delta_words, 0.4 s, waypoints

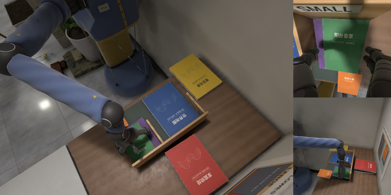R -155 922 195, 11 99 6, -83 13 -54, 140, tips 0 -82 177, 15 80 178, -15 80 178. Base. Camera 992, -9 90 43, 99 10 0

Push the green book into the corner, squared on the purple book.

R right 12 up 20 away 7 tipaway 6 tipright 10t500500500i500500500m500499500 B500500500
